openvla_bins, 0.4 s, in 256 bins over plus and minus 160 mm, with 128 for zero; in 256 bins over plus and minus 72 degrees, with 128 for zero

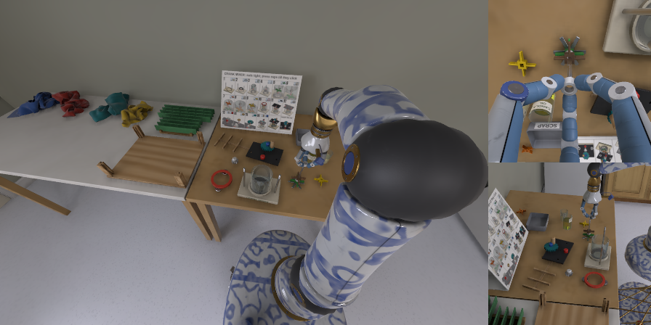R 235 0 623, 0 63 77, -77 -49 40, 14, tips 0 -15 146, 12 8 146, -13 8 146. Base. Camera 625, 0 -63 -77

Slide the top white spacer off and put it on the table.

132 105 176 128 136 138 0 128 128 128 128 128 128 128 128 128 128 128 128
